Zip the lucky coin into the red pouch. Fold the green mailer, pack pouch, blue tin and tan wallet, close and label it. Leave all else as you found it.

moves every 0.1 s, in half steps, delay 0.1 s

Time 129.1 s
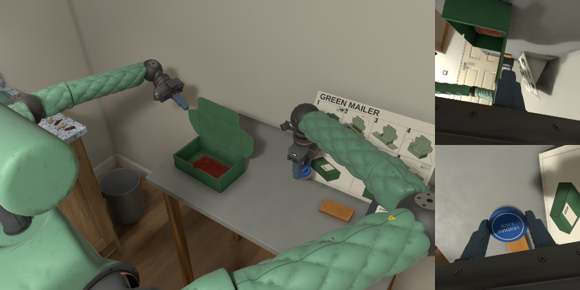C539 R546730487500600500566500575055e581653365 L452715569563547438570500571000e322674519

R386494516e469500567
R383494516e466502569
R382494514e463512572
R385492514e460508571
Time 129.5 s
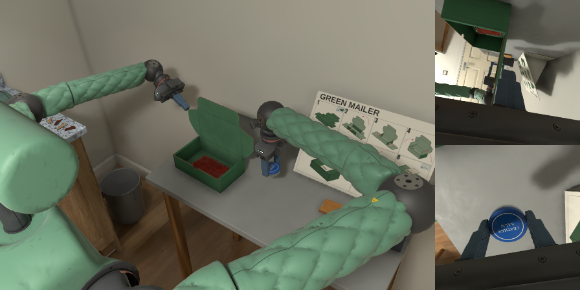C539 R521729491500600500566500575055e576652376 L452715569563547438570500571000e322674519

R385494514e459508570
R385496517e453508575
R387496520
R390498533
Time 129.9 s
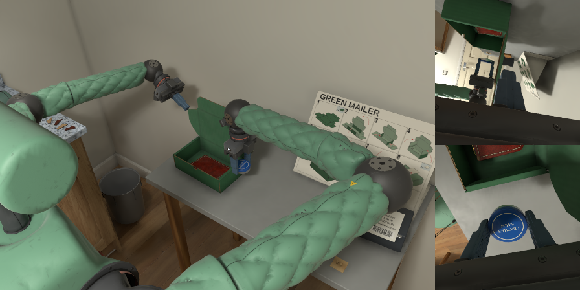C539 R494728496500600500566500575055e566652393 L452715569563547438570500571000e322674519

R396498549
R405502567e421514593
R414502578
R421502583
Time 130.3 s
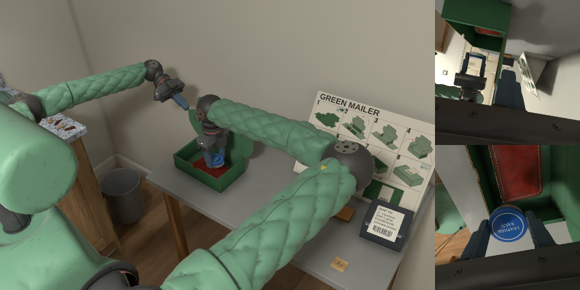C539 R476729507500600499566501575055e555653406 L452715569563547438570500571000e322674519

R428508585503500500500e405526586
R445520584e409528575 Le522508505
R463532577
R484522547
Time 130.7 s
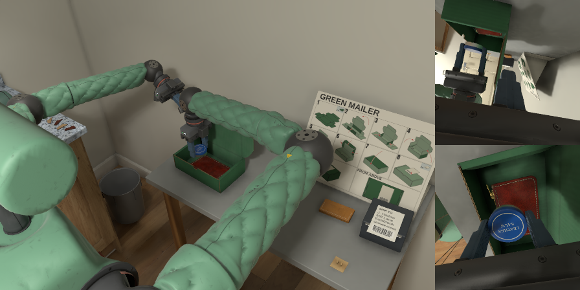C539 R461734527500600499566501575055e534658425 L452715569563547438570500571000e322673519

hold
hold
hold
hold
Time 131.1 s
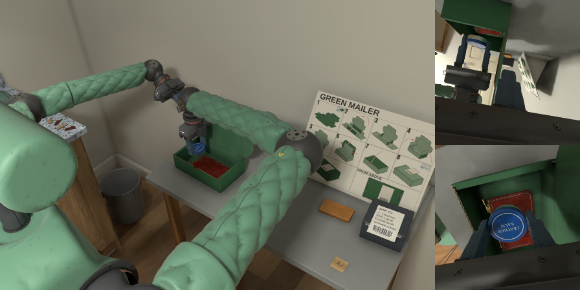C539 R461735529500600500566500575055e533659426 L452715569563547438570500571000e322674519

hold
R503512500
R504526502
R504546502
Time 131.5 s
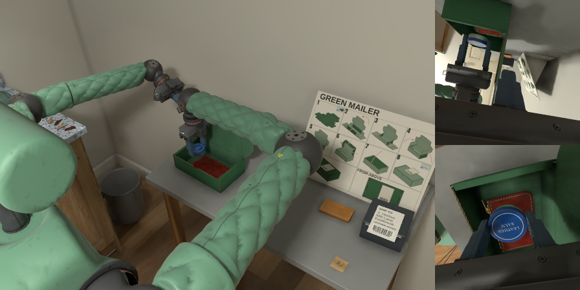C539 R461737530500600500566500575055e532659426 L452715569563547438570500571000e322674519

R502558499e478544511
R502552496e477536513
R499536496500500500510
R500516497
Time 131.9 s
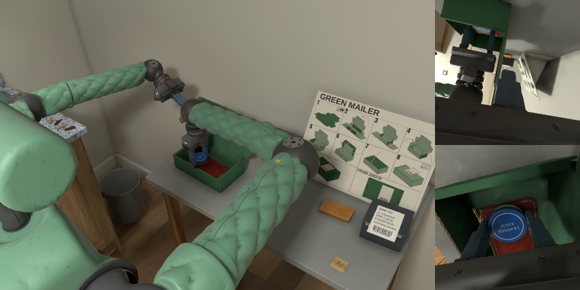C539 R462749530500600500566500575055e531665427 L452715569563547438570500571000e322673519

hold
hold
hold
hold
hold
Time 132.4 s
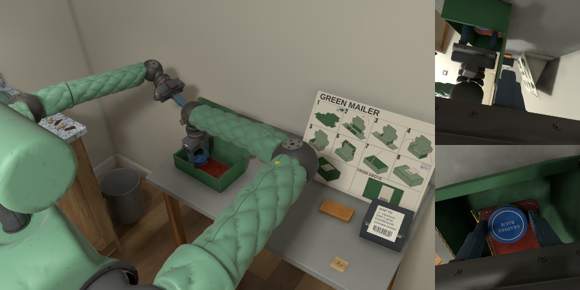C539 R461750530500600500566500575065e531667427 L452715569563547438570500571000e322674519

hold
R499494496
hold
hold
hold
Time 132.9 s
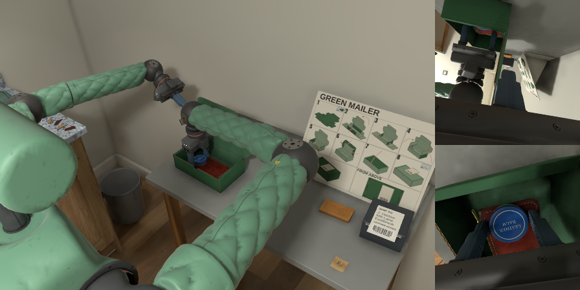C539 R461750530500600500566500575065e531667427 L452715569563547438570500571000e322674519

R500464497
R500432497
R500414497e492464509
R504422489
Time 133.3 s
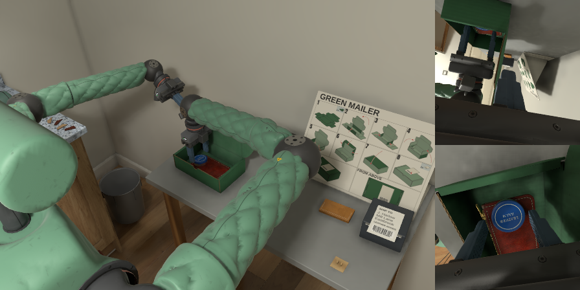C539 R461739530500600500566500575065e532661426 L452715569563547438570500571000e322674519

R531440456
R562466418e569488448
R581476397e586486429
R581476394
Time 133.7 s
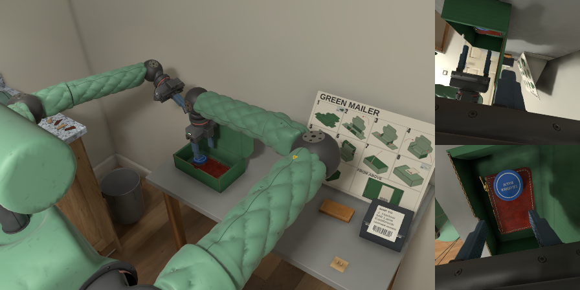C539 R470731519500600500566500575065e541656419 L452715569563547438570500571000e322674519

R581478400500498500500
R589484406499496498520e572500420
R599488422497494500500e565498421 Le526502507
R610492436498494501500e559502421
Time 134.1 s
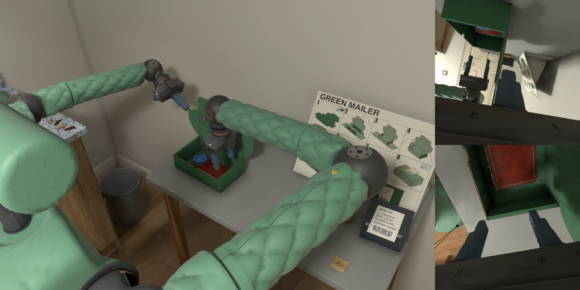C539 R490727498500600500564500577083e564651396 L452715569563547438570500571000e322673519

R619498444500496500500e553506420 Le521516503
R620496448500496500500e547504422
R620498451500496500500e540504429
R620496451500494500500
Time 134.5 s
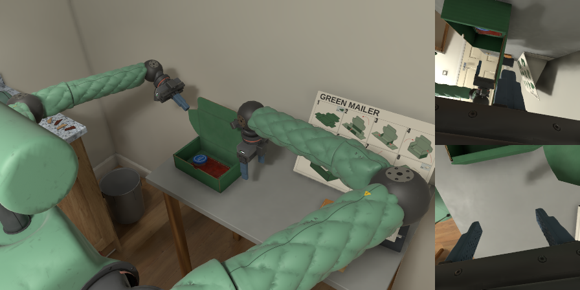C539 R516727487500600501561500579085e576651376 L452715569563547438570500571000e322674519

R617496450
R621496449499496498500e531506431
R621496449499496498500e525504433
R621496449500494500500e522504435
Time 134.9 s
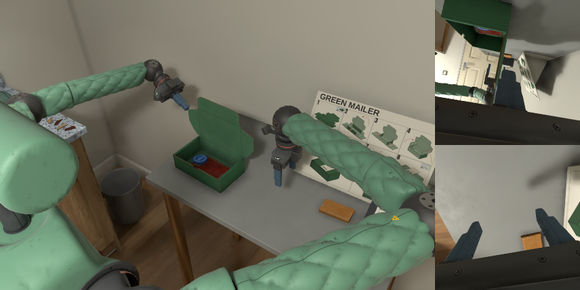C539 R538726478500600500559500581085e582651363 L452715569563547438570500571000e322674519

R619502449e519512438
R620494453500496500500e516504443
R611518453e512516454
R598542458e509526467
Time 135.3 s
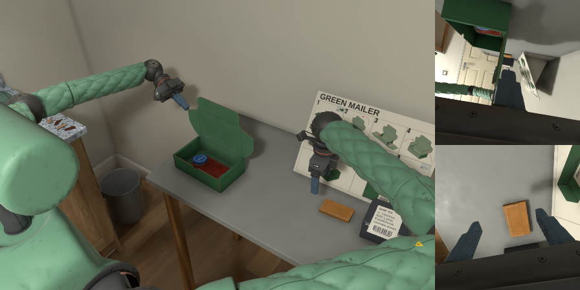C539 R566728467500600500556500583085e588652343 L452715569563547438570500571000e322674519

R561580473e501544494 Le522506505
R524602488e496554517
R503572497
R499524498
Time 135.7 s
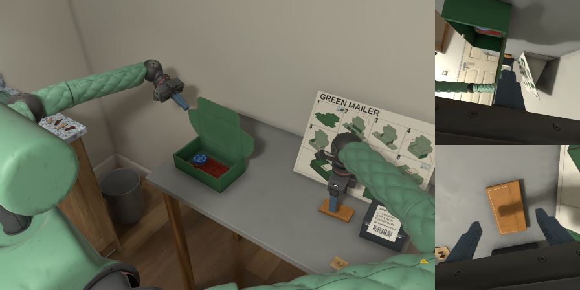C539 R574745464500600500556501583085e588659341 L452715569563547438570500571000e322673519

hold
hold
hold
hold
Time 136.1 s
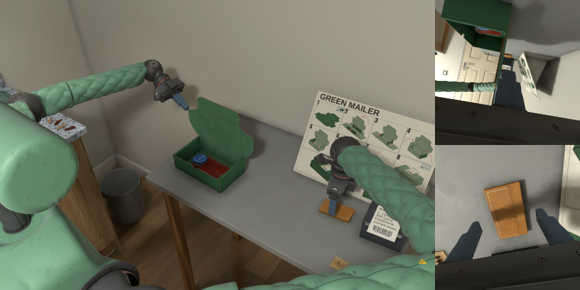C539 R574745464500600500556500583085e588659340 L452715569563547438570500571000e322673519

R500500500
hold
hold
R500496497
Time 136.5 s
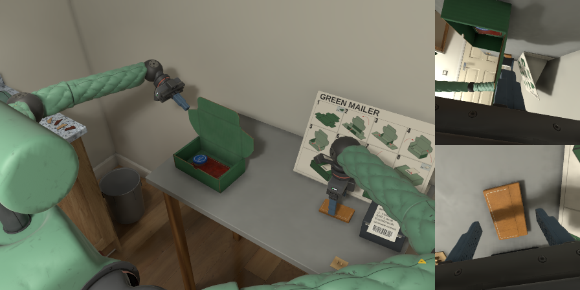C539 R574746464500600500556500583085e588659341 L452715569563547438570500571000e322673519

hold
hold
R500514497
R500530497
R502538496
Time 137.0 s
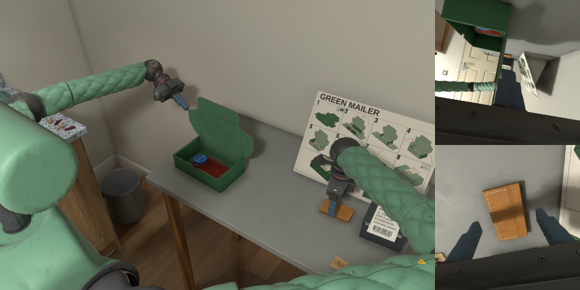C539 R574749464500600500556500583085e588661341 L452715569563547438570500571000e322673519

R502532496
R501520494
hold
hold
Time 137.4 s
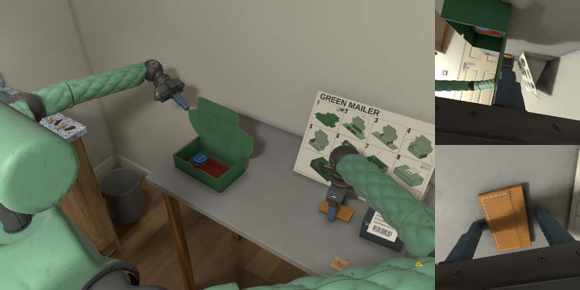C539 R574754464500600500556500583085e588664341 L452715569563547438570500571000e322673519

R500496497500500500460
R502498499500500500460
R502498499500500500460
R500498497502500499471
hold
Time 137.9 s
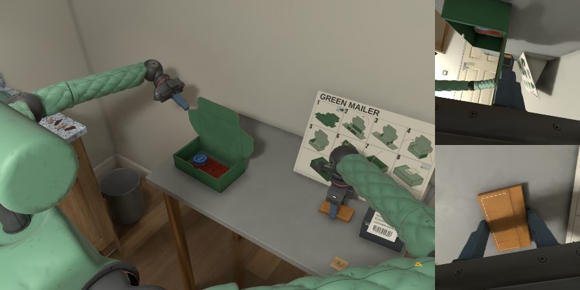C539 R574754464500600500556500583056e587664341 L452715569563547438570500571000e322673519

hold
hold
hold
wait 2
R499450498e499482514
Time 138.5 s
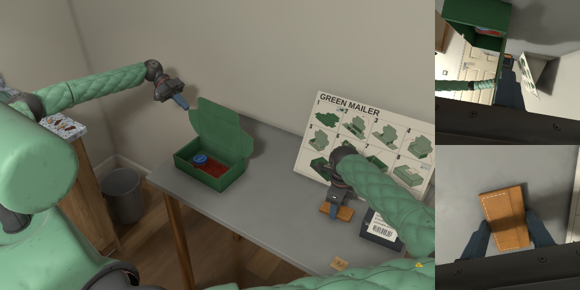C539 R574754464500600500556500583054e588664341 L452715569563547438570500571000e322673519

R496402501e500460510
R479380507e498454517
R453400512e496466529 Le521510503
R425436525498502501500e489482550
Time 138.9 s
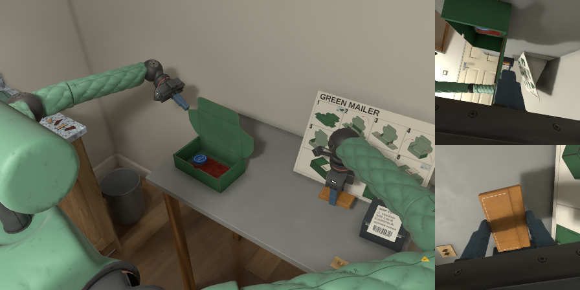C539 R570733466501600501556499583054e588654341 L452714569563547438570500571000e322673519

R403470533e485498567
R394486541500502500500e479498579
R391494538500504500500e478502577
R390496536501506502500e475508580
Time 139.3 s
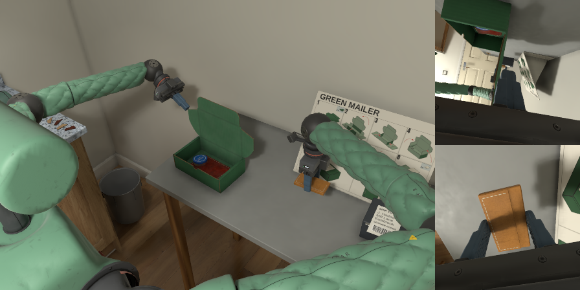C539 R551730473501600500557500582054e586652350 L452715569563547438570500571000e322674519

R387492539501506502500
R388494537500506500500
R388496537500506500500e464512589
R388496540e458508591
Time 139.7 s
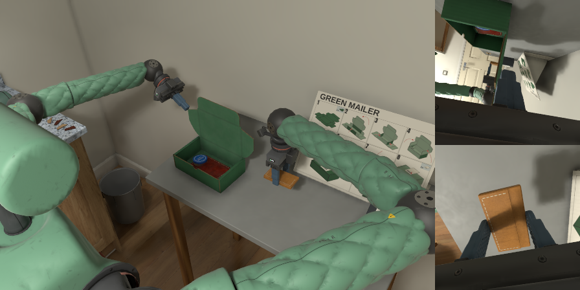C539 R525729482501600500561500579054e579652369 L452715569563547438570500571000e322674519

R388496540501504502500e456506591
R391496538501506502500e453512588
R391490540501506502500e447506590
R394496541500504500500
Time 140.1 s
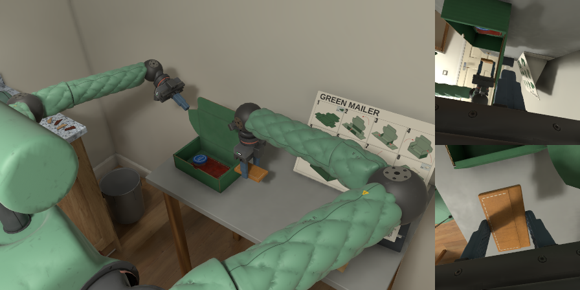C539 R505728490500600500564500577054e573652382 L452715569563547438570500571000e322674519

R394498548500504500500
R409502562
R422510575e423518595
R448524584
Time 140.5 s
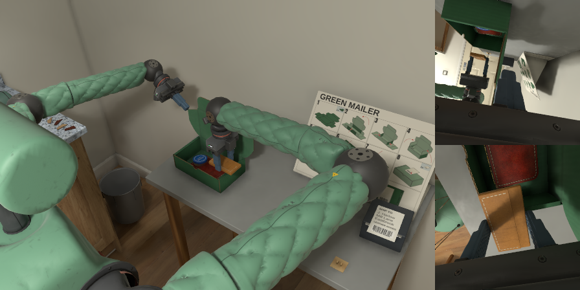C539 R482730504500600499566501575054e557654404 L452715569563547438570500571000e322674519

R472536580
R493528548
hold
hold
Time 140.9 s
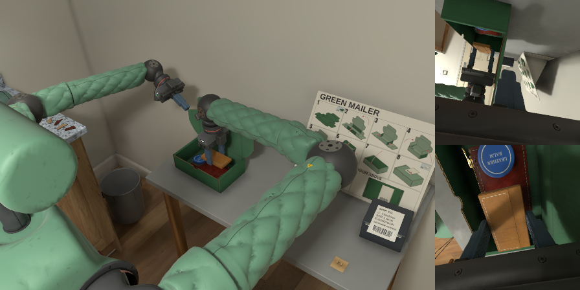C539 R478736516500600499566501575054e549658412 L452715569563547438570500571000e322674519

hold
hold
hold
R499512498
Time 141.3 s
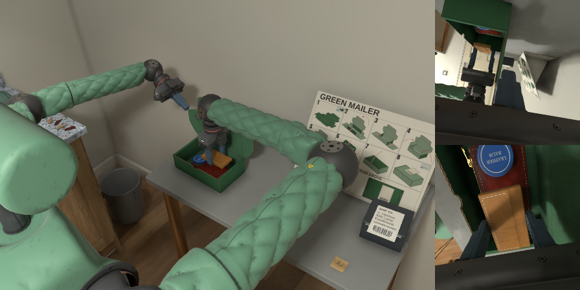C539 R478735516500600500566500575054e549658412 L452715569563547438570500571000e322674519

R499528498500502500500
R499550498
R500560497e483544511
R499554496e483538511
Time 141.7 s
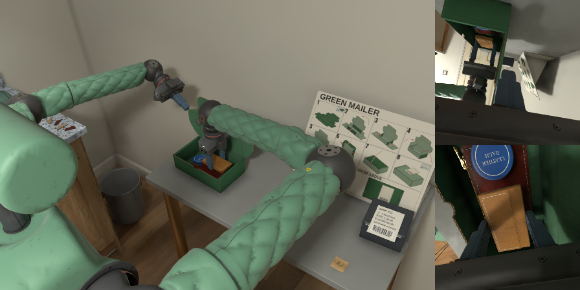C539 R478745516500600499566501575054e548664413 L452715569563547438570500571000e322674519

R497534497e485528510
R497518497e485520513
R500504497e488514510
hold
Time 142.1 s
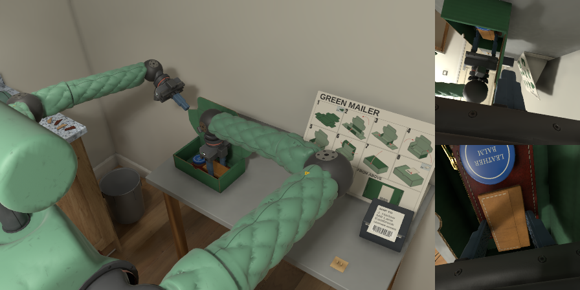C539 R478750516499600500566501575054e548665413 L452715569563547438570500571000e322674519

hold
R500510497 L514496486
R500514497 L527496473500498500500
R500514497 L533496468500496500500
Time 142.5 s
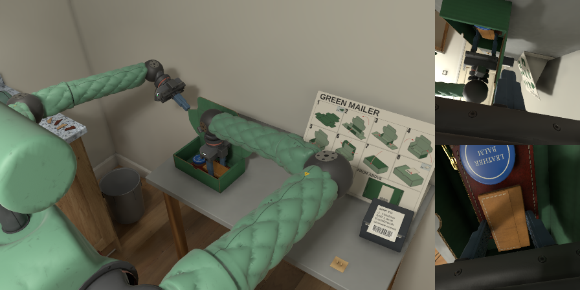C539 R478750516499600499566501575055e548666413 L454715567563547438570500571000e322674519

L529496469500496500520
R500512497502500496500 L510496466
L492496462500500500536
L493496459
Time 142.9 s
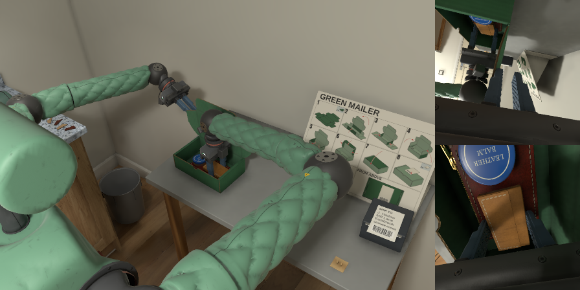C539 R478750516499600499566501575055e547666413 L457715560564547439569500573036e320675518

L509496457e504498502
L526496456e514498504
L537494454500500500496e524508507
L541496456e529514507
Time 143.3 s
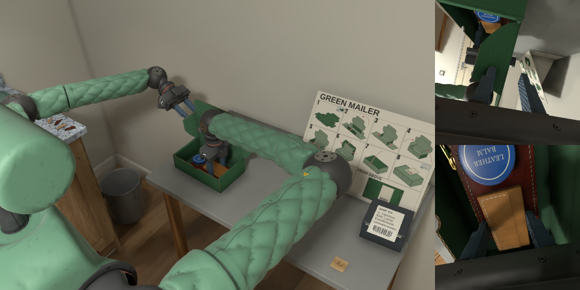C539 R478750516499600499566501575054e547666413 L459715553564547439569500573036e318673518

L541498461500500500488e533510509
L532498473e533510509
L526496481500500500487
L516496492
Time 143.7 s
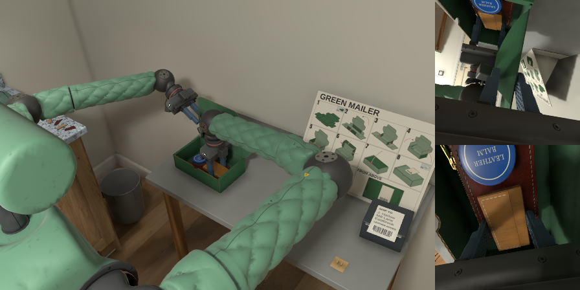C539 R478750516499600499566501575054e547667413 L467715547564547439569500572012e321674519

L510496497
hold
hold
L502498499500500500494
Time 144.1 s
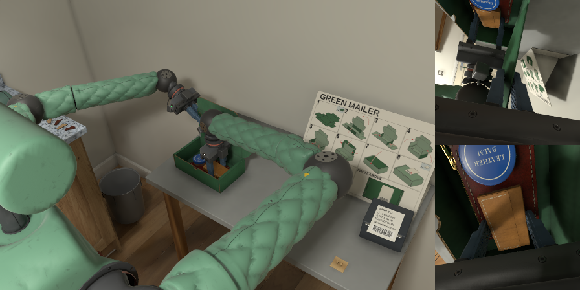C539 R478750516499600500566501575054e547666413 L468715547564547439569500572012e322674519

L500498497500500500494
hold
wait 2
R499510496500500497515
hold
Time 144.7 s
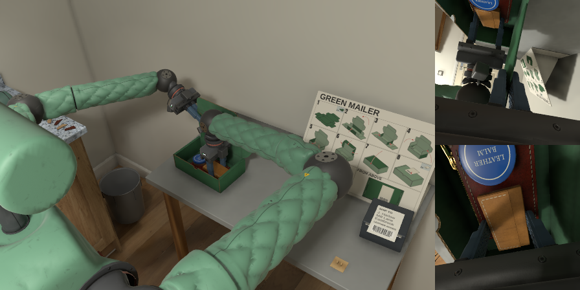C539 R478750516499600500566501575054e547666413 L468715547564547439569500572007e322675519

hold
hold
hold
hold
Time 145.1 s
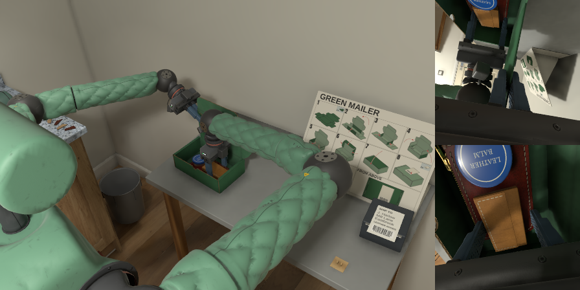C539 R478750516499600499566501575069e547667413 L468715547564547439569500572007e322675519

R501486494
R501444494
R510408487507500502500e517458489
R526404471512500511500
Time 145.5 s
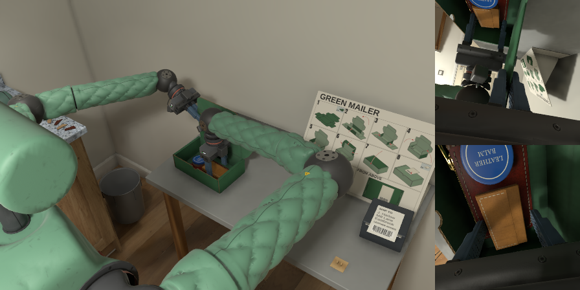C539 R478746516500600499566501575069e548664413 L468715547564547439569500572007e322675519

R544422456521500522460e575478421
R554448446530500533460e592512388
R557458443537500542460e596548364
R560462438538500546460e592570347
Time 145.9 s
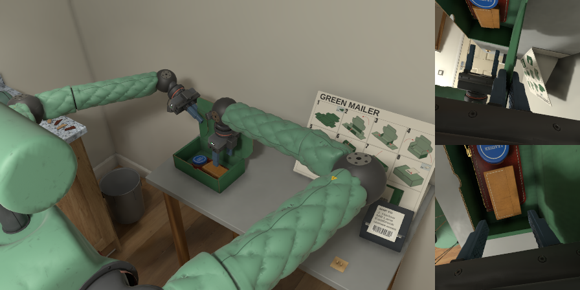C539 R487729507482597517566499575040e569661388 L468715547564547439569500572007e322674519

R561462442539500548470e575580345
R569458451541500549500
R575456472538500544500
R583464510528500531500
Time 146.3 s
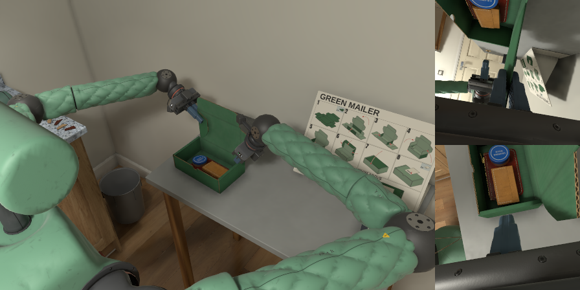C539 R500721497452577542566500575000e582676357 L468715547564547439569500572007e322675519

R583472548515500519500e493540498
R572476573e483516542 L500498500
R549478579e477506563
R501486577e468508581
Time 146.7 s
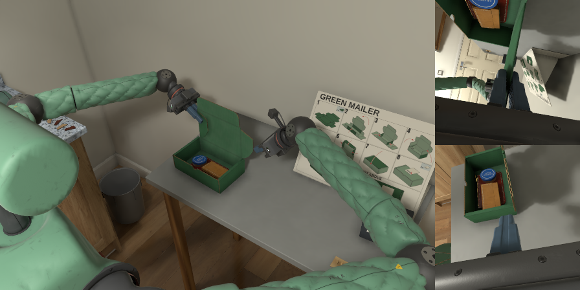C539 R515716505444567549566500575000e581679357 L468715547564547439569500572007e322675519

R464492566e465508583
R466496538
R488496510502502499500
hold
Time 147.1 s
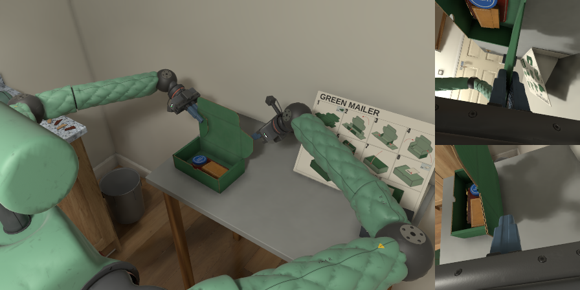C539 R512714519444567548566501575000e577679369 L468715547564547439569500572007e322675519

hold
hold
R490498475
R478498451
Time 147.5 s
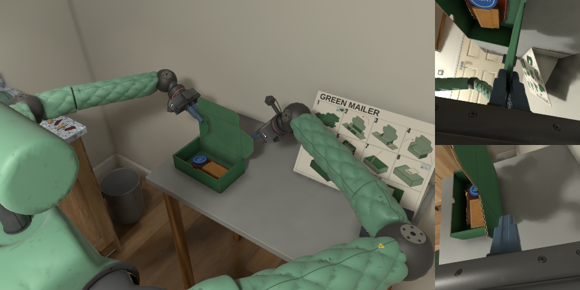C539 R512714518444567549566500575000e577679368 L468715547564547439569500572007e322675519

R467496444e509502477
R454496457e504498492
R447496476
R441498491
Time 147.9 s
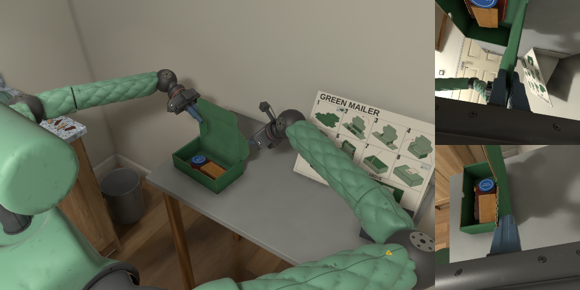C539 R506714510445567550567500575000e580678363 L468715546563547438570500572008e322675519

R443498506
R449500513 L502498496503496497500
R463504502504500492500 L495498488512496490500
R473510486507502484500 L487500477523496481500
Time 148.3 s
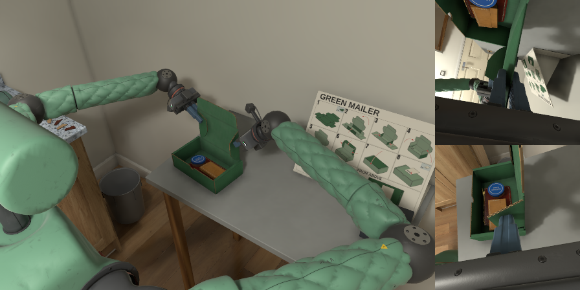C539 R495715510445567549566500575000e578678367 L468715547563547438570499571007e322675519

R477514475509502480500e503480503 L479504468530496473500
R477520472511502478500 L478506467534498469500
R476526473511504478500 L479510468537498467500
R478530477508504478500 L480514470536498468500
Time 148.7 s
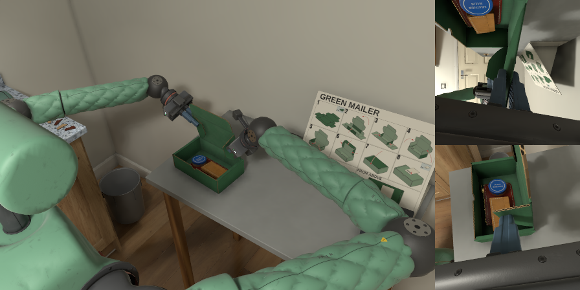C539 R490719505457571555567484573000e579673367 L463716541574545450566469568007e307677513

R481534480508502478500 L480518472534498469500e458518477
R483538483508502478500 L480522472537500470500
R486540483509502480500 L481524474537500470500
R492532484509504480500 L484526477536500468500
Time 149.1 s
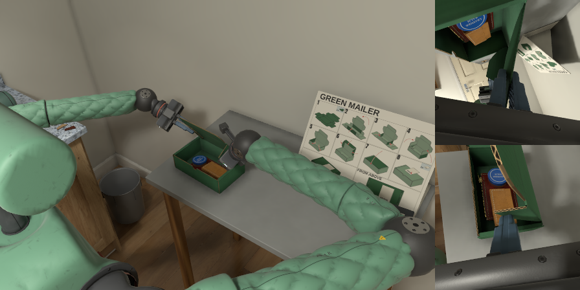C539 R486726502470574560565469570000e578675368 L459720536584539461555438556007e296681507

R509490470508504481500 L486526480533498471500
R524442457506502485500e517462473 L489524483528498477500
R515406459507500489500e515440480 L494516487518500488500
R488402476505502491500 L498506491506500495500
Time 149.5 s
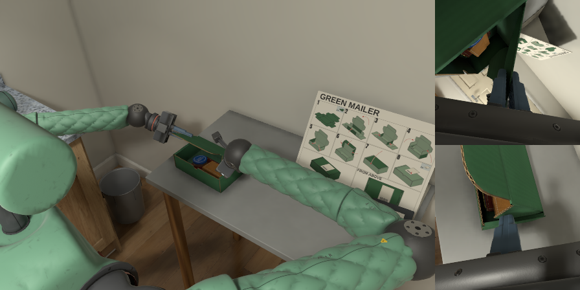C539 R488722495480573565562458567000e581668363 L456725533591529469540418541007e290686502

R456424510504502489500
R432454540504502489500
R420482563504502489500
R421496570504502489500e441500611
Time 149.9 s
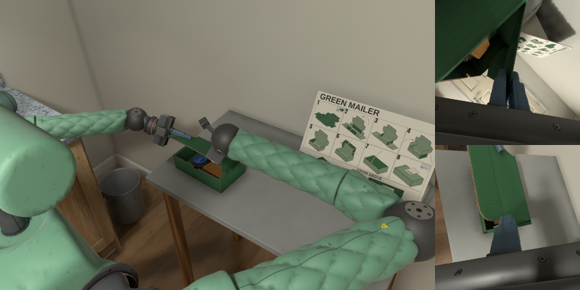C539 R478708499486573567559451564000e575663378 L456725532591528470539417540007e290686502

R421504570504502489500e435502607
R421504568505502491500e429502605 L500498497501500502500
R421504568505500491500
R424504565505500491500
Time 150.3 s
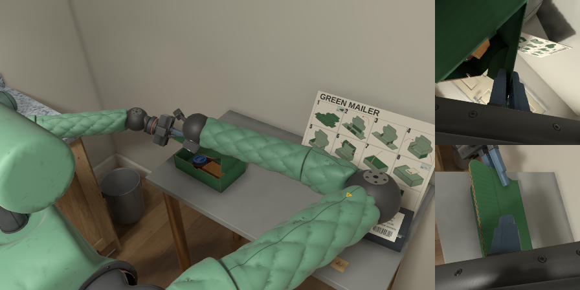C539 R463709513492572569556446563000e564663394 L456726533591528470539417540007e290686502

R451498541505502493500
hold
hold
R503496495
